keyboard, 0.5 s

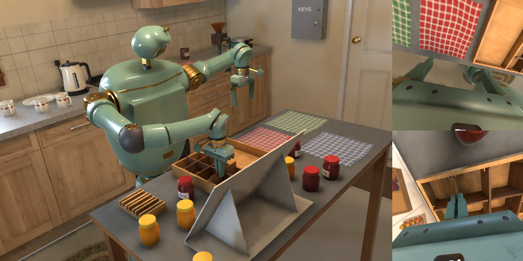R 31 650 1066, 1 100 1, -69 0 73, 4. L 169 501 1436, 0 100 0, -72 0 -69, 110. Base. Camera 716, -4 40 91, 100 9 0

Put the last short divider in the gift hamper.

R> f12 x4
